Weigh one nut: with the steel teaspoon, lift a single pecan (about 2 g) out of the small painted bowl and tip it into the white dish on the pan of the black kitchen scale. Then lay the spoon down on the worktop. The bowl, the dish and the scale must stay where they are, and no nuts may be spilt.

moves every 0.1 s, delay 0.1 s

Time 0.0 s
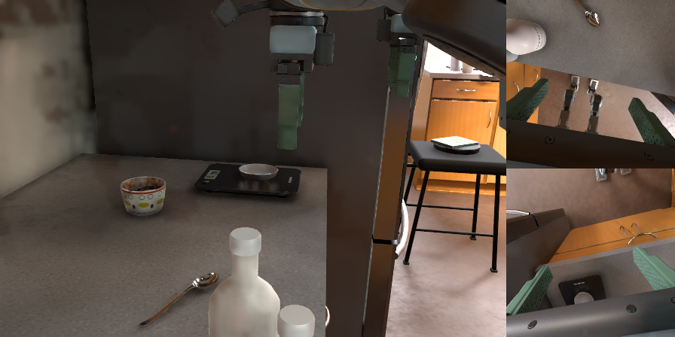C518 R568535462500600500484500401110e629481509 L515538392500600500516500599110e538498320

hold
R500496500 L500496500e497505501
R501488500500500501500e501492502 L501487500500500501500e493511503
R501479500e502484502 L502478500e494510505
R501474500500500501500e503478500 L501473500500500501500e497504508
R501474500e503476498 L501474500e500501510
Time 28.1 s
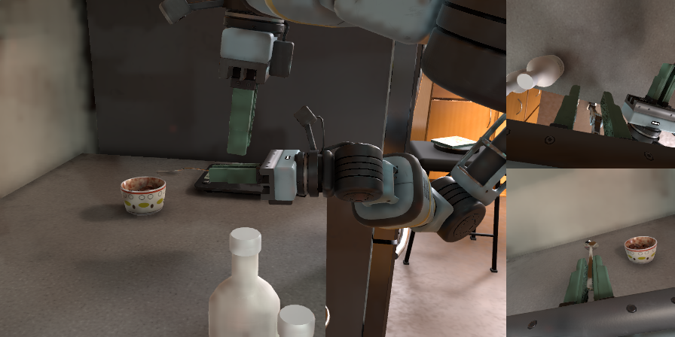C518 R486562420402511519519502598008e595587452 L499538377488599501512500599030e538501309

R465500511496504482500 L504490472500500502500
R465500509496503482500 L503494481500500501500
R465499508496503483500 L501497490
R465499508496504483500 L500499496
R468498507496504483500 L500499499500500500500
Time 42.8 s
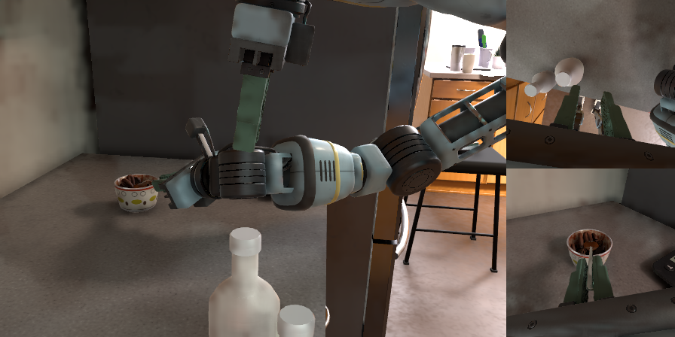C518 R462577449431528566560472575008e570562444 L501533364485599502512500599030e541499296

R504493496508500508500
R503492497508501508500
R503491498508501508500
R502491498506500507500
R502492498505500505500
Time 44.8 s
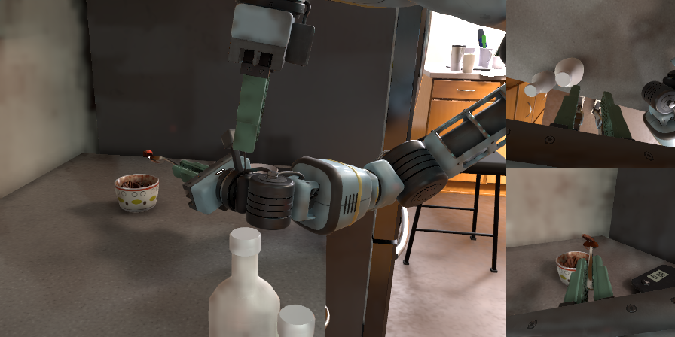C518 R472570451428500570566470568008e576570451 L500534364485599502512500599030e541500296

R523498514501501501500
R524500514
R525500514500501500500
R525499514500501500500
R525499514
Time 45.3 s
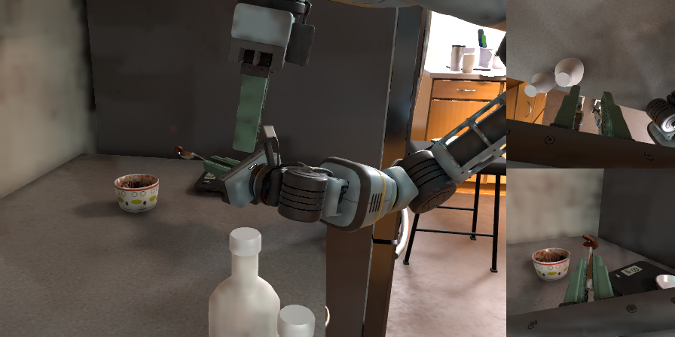C518 R485569458429499570567470568008e586578462 L501533364485599502512500599030e541500296

R524500514500501501500
R524500514500502500500
R524501513
R523501512
R522501512500501500500
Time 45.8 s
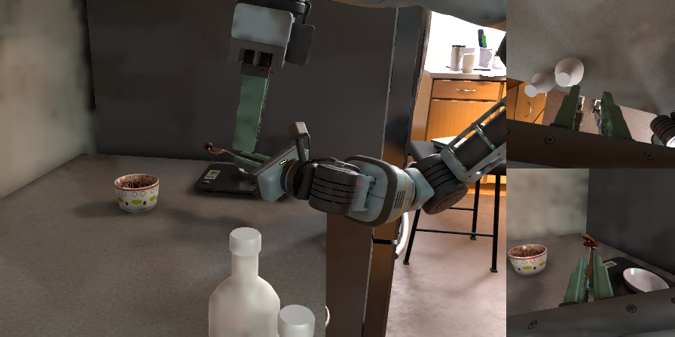C518 R499570465430500571568470567008e596583471 L501534364485599502512500599030e541500296

R522501512
R521502511
R521502511499501500500
R521502511
R520503510
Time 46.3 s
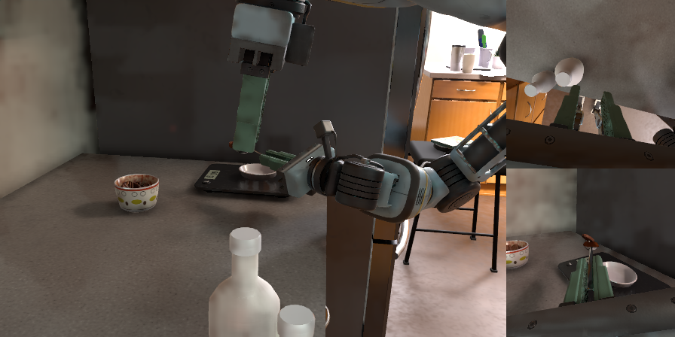C518 R511570471431501572569470566008e606585479 L501533364485599502512500599030e541500296

R518503509500501499500
R516502508
R514501507
R511501506499500500500
R509501505e506497507
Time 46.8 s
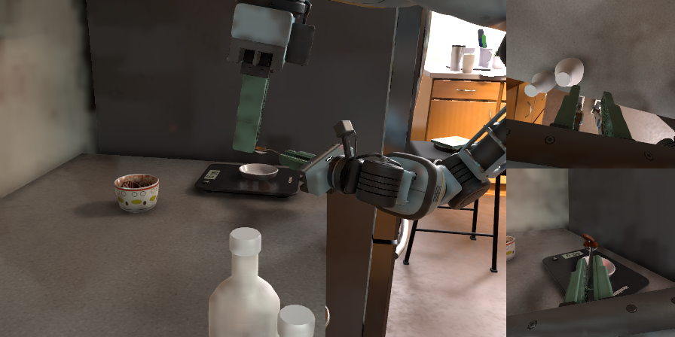C518 R520571475431502573569470566008e614585485 L501533364485599502512500599030e541500296

R506501503
R504501502
L500501500
hold
R500500500
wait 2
R500501500499501500500
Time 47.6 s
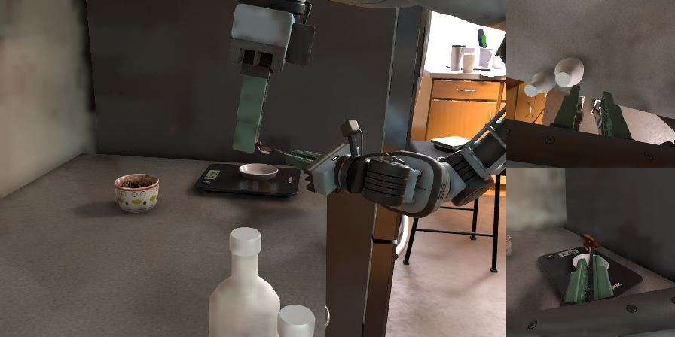C518 R523572477431502573569470566008e617584487 L501534364485599502512500599030e541500296

R501503500497501501500
R501505499494500503500
R502507499491500504500
R502508499490501504500
R502507499489502504500
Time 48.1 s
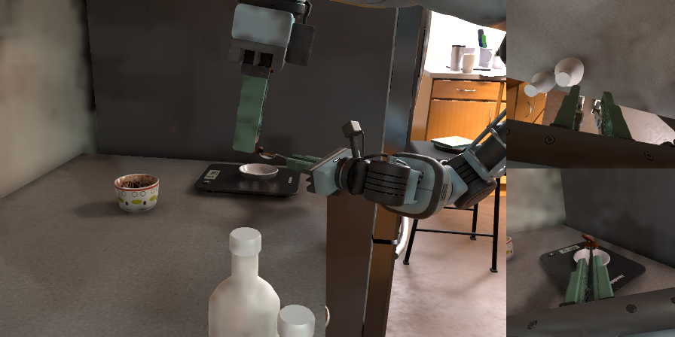C518 R523574477432507573571481568008e618586486 L501534364485599502512500599030e541500296

R501505499488502503500
R500502500487502503500
R499500500486502502500
R499498500486502501500
R498497500486503501500
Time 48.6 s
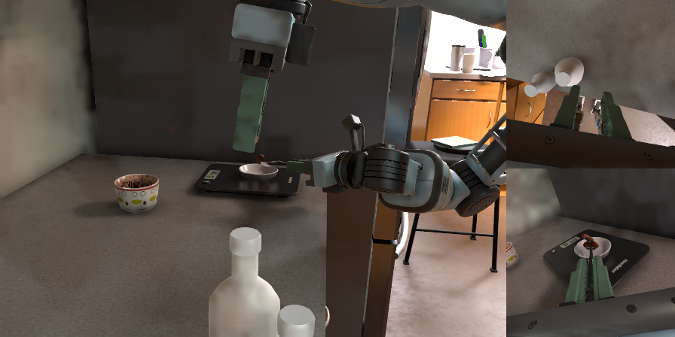C518 R524576476434521572574501567008e618588481 L501534364485599502512500599030e541500296

R498497500486503500500
R498496501486503500500
R499496501486504501500
R498495502486505501500
R497494502487506501500
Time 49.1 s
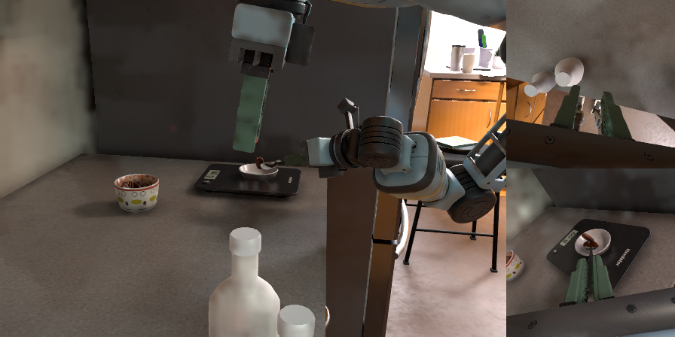C518 R523574477438538569578518560008e614589476 L501534364485599502512500599030e541500296

R496495502487507501500
R497495503486507501500
R497494503486507501500
R497494502486507501500
R496494502486507501500
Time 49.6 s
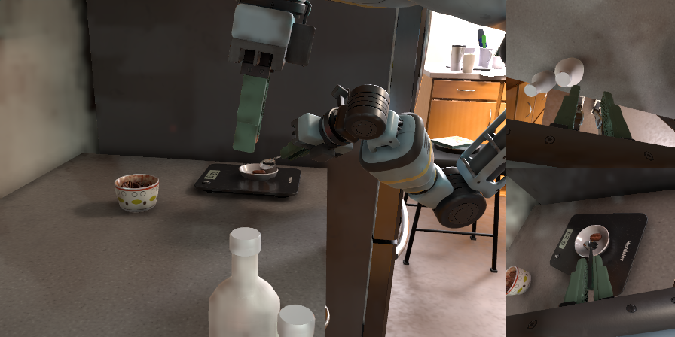C518 R521571478445554564584534543008e605589469 L501534364485599502512500599030e541500296

R496494502486507500500
R497495502487506500500
R497495501489505501500
R498496501492504501500
R499497501494503500500
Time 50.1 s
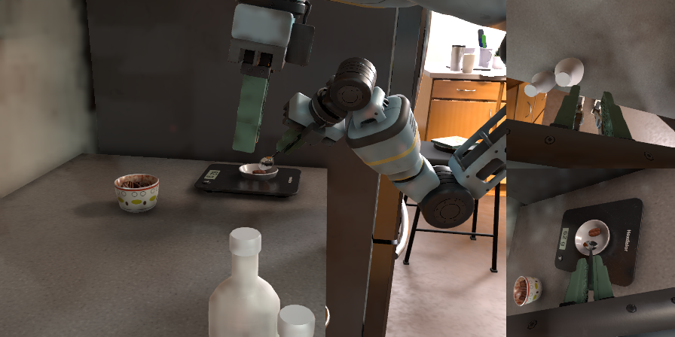C518 R519568479452569554587544521008e597586463 L501534364485599502512500599030e541500296

R500499500497502500500
hold
R500500500
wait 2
R501498500501498500500
R502496499503496501500
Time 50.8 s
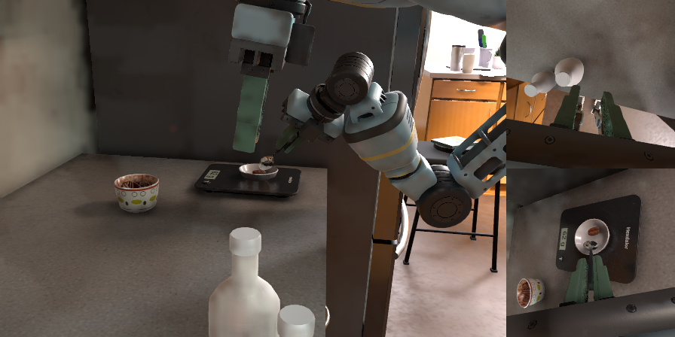C518 R519568479453571552588545517008e595585461 L501534364485599502512500599030e541500296

R503495497505494501500
R504495494507492501500
R504495492509489501500
R503497490510487501500
R502499489511487502500
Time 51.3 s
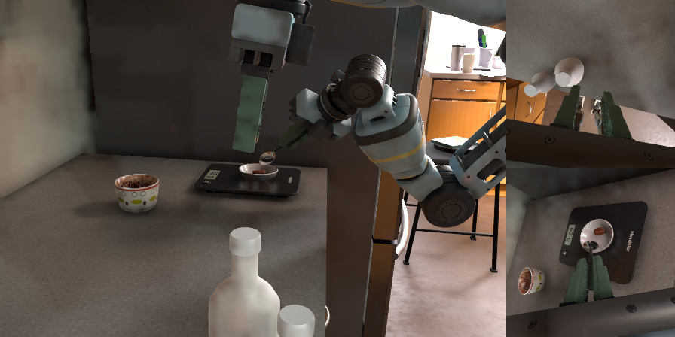C518 R520565477445565553584543534008e599586465 L501534364485599502512500599030e541500296

R502502488511487502500
R501504487511486502500
R500504486511486502500
R500505485511487502500
R501505485511487503500
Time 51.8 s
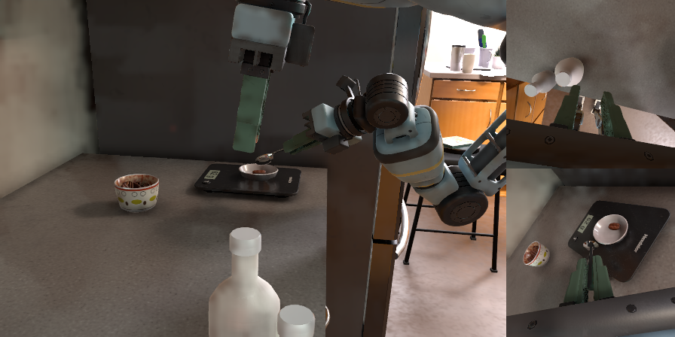C518 R521566470431553549571536560008e609589472 L501534364485599502512500599030e541500296

R501505486511486503500
R501506486511487503500
R500508485511487503500e518500511
R499510484511488504500
R499512484512488505500
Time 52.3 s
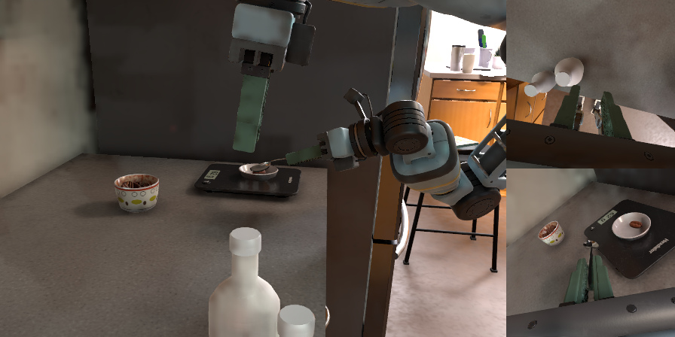C518 R521569462418540540552524582008e619589480 L501534364485599502512500599030e541500296

R499513485512488506500
R499514484511488506500
R499515484511489506500
R499515485511490506500
R499516486510491506500
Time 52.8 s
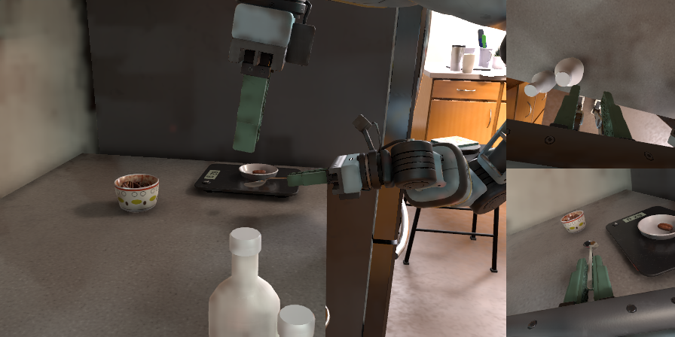C518 R521577452406522525527506596008e628588486 L501534364485599502512500599030e541500296

R499516488508492504500
R500516492506494503500
R500514496
R500512498501499501500
R500508499
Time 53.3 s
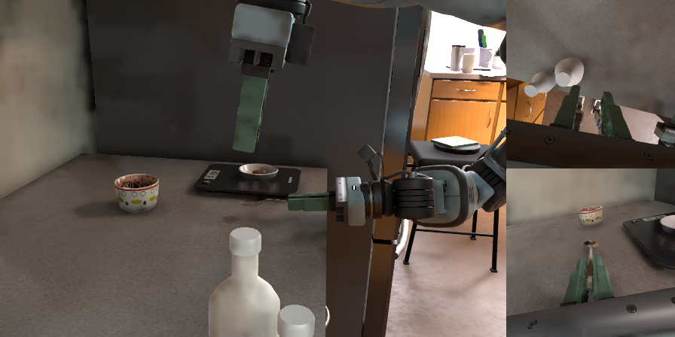C518 R520585447402513516515494599008e633588487 L501534364485599502512500599030e541500296

R500505500
hold
hold
hold
R500501500
R500502501
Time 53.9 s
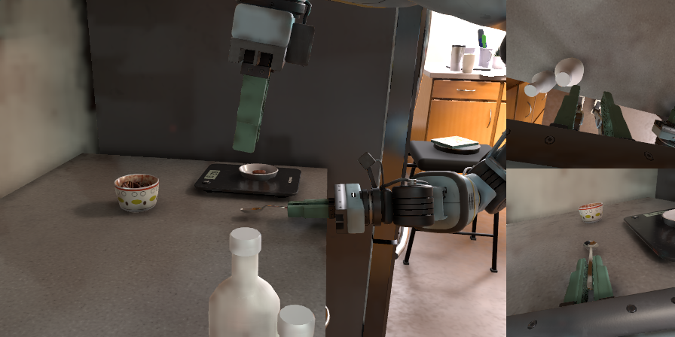C518 R520588447402512515515494599008e634588487 L501534364485599502512500599030e541500296

R500503500
R500503500
R500504500
R500504500
R500504500
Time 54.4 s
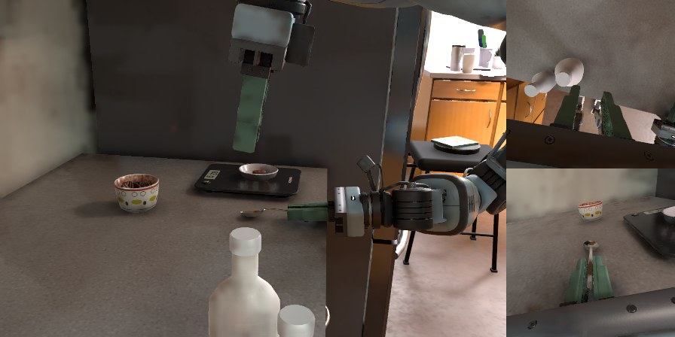C518 R520590447402512515515494599008e634589486 L501534364485599502512500599030e541500296

R500503500
R500504500500500499500
R500500500500500499500
hold
hold
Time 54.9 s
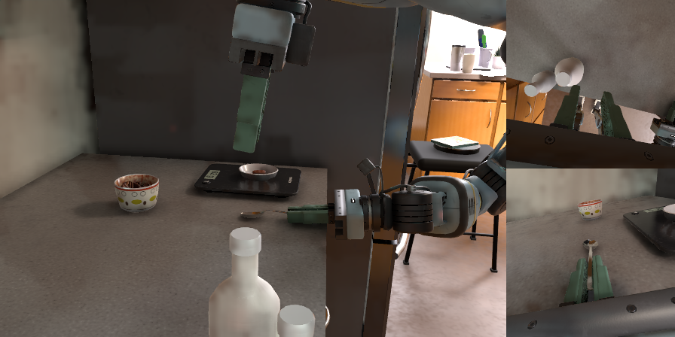C518 R520591447402512515515494599008e635589486 L501534364485599502512500599030e541500296

hold
hold
hold
R500500500500500500522
hold
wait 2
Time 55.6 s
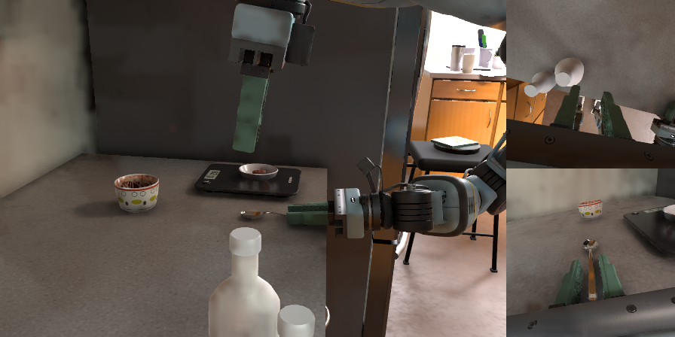C518 R520591447402512515515494599030e634589486 L501534364485599502512500599030e541500296

hold
hold
R500495500
R501489500
R504480500
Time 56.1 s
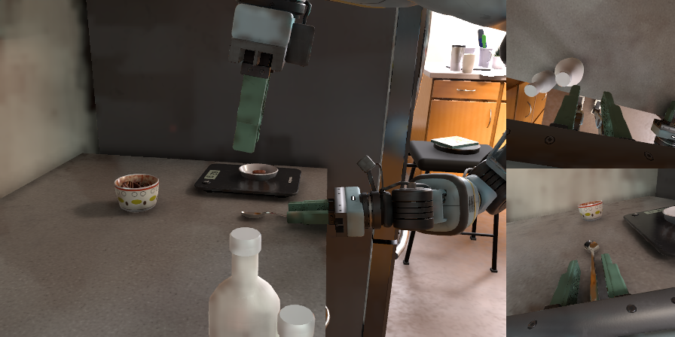C518 R520589447402512515515494599030e634589486 L501534364485599502512500599030e541500296

R507472499500500500520
R510463498
R512459498
R512459498
R512461499
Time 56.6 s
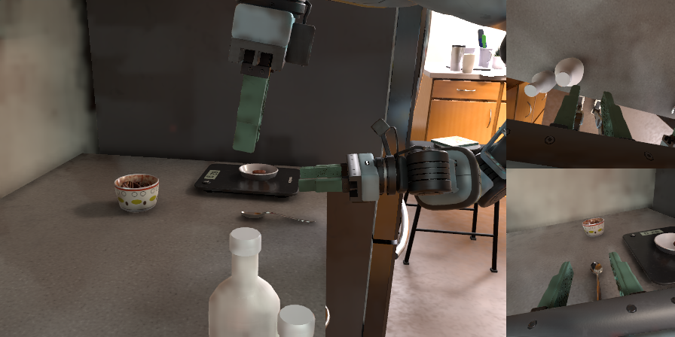C518 R525571446402512515515494599050e631586490 L501534364485599502512500599030e541500296

R509471499
R506481499
R503491499
hold
hold
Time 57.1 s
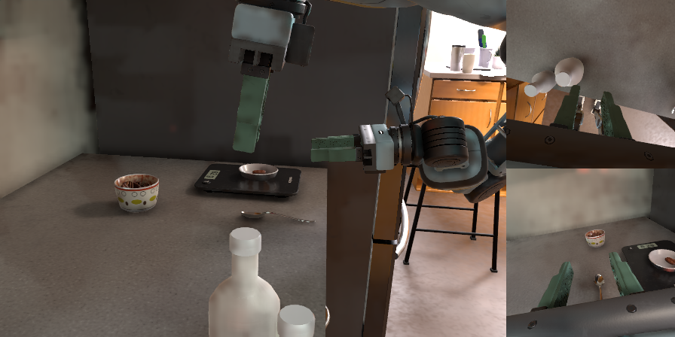C518 R529559446402512515515494599050e627584491 L501534364485599502512500599030e541500296

hold
hold
hold
hold
hold
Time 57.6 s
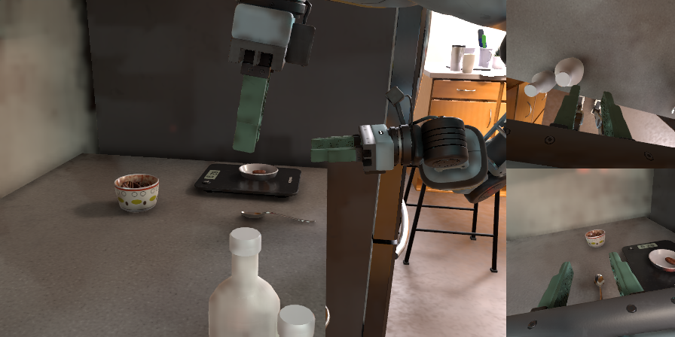C518 R529559445402512515515494599050e627584491 L501534364485599502512500599030e541500296

hold
hold
hold
hold
hold
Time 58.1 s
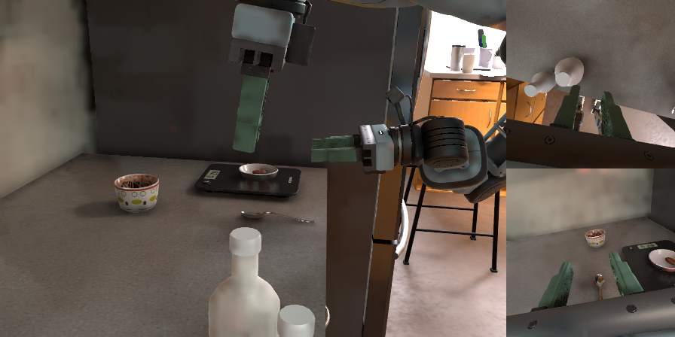C518 R529559445402512515515494599050e627584491 L501534364485599502512500599030e541500296

done
